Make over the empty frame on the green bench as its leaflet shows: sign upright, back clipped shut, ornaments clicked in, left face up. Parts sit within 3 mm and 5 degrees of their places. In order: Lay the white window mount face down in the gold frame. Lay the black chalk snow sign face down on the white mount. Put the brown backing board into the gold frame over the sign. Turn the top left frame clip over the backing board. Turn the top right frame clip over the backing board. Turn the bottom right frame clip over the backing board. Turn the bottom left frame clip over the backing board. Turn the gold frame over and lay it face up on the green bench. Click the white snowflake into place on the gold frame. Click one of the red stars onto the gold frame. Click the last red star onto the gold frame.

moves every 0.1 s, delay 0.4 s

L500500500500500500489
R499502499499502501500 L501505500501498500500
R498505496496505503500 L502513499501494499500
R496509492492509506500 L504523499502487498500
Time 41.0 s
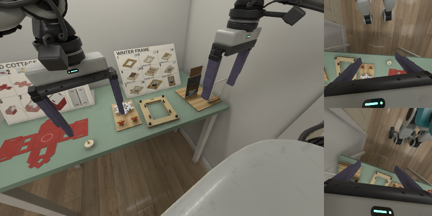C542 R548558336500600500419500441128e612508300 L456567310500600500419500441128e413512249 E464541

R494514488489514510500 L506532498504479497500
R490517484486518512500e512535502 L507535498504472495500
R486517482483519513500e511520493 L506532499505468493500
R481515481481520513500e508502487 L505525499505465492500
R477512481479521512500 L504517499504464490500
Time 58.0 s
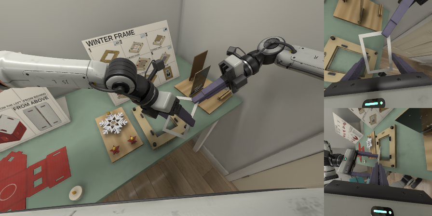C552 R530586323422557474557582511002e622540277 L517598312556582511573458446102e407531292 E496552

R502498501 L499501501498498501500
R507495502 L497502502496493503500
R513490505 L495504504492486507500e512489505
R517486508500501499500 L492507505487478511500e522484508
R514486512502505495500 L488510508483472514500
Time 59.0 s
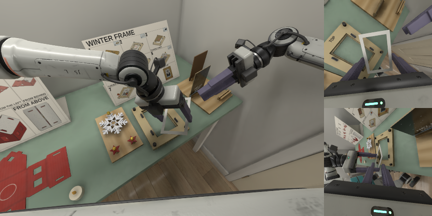C552 R537580328424562480561578509026e624536276 L513602315535593509593466488102e418525296 E496552

R501498507503508494500 L485514509491484508500
R501499503501503497500 L492512505495492504500
L497507502499497502500
L499502501
hold
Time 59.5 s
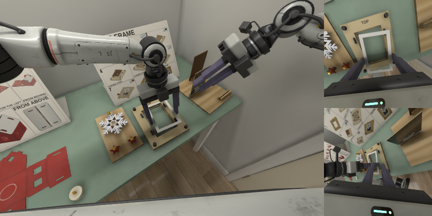C552 R534578336439579505579561496026e624529275 L502608321511599490590494544102e428526298 E496552

L500500500500500500500
hold
L501502500501499498500
L502506500503499495500
L502508501504499494500
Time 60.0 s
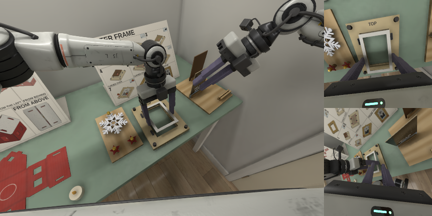C552 R534578336442581507581559494026e624528275 L500611323508599487586500551102e429528299 E496552

L501509500
L499507500501500498500
L496504501
L494502502499500502500
L497504501497501505500
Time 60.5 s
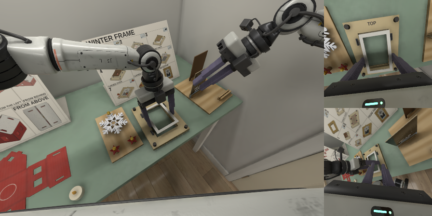C552 R534578336442581507581559494026e624528275 L501614323514599491585493552102e425530298 E496552

L500505500497501506500
L501504500498500504500
L501502500
hold
L501501500500500500507
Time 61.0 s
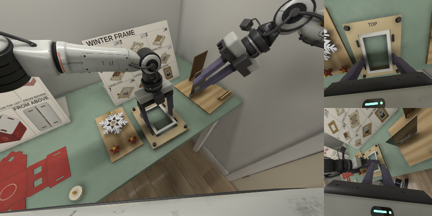C552 R534578336442581507581559494026e624528275 L499616323510599488586497551102e426531299 E496552

hold
hold
hold
hold
hold
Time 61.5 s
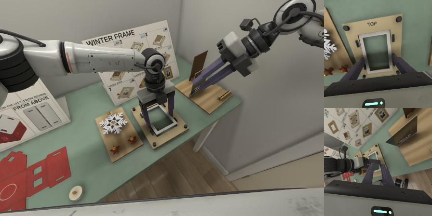C552 R534578336442581507581559494026e624528276 L499617323508599487586500552102e430531299 E496552

hold
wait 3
R500500504501504497504 L500495500
R499501508503508493500 L501488499500501499508
R499501514505513488500 L506479496503505498500
R499501520506519483500 L512475490506509496500
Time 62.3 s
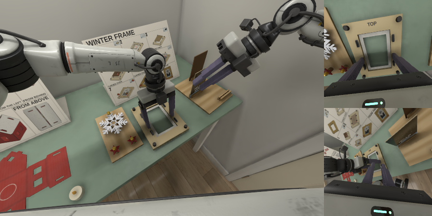C552 R534578336442581507581559494026e624528275 L499617323508599487586500552109e430531299 E496552

R499501523507523479500e471469524 L521476483510516493500
R499500523508526477500 L528479477513522490500
R499497522509527476500 L533483471516527488500
R499495520509527476500 L534487468518530487500
R499493516510527477500 L532490468519530486500
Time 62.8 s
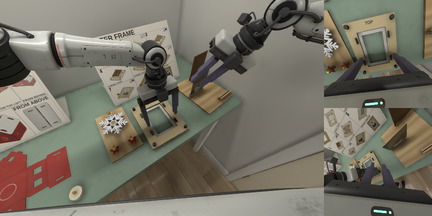C552 R534579342459589522587545481030e619523280 L502609321510599491589495545117e428526299 E496552

R498492512510526478500 L530491468518530486500e492499498
R498493509508522480500 L527492469516528487500e495499498
R499496507506517484500 L522493473515525489500e495504499
R501500505504511490500 L516495480511518492500e496506500
R502502503502506495500 L511497487506512494500
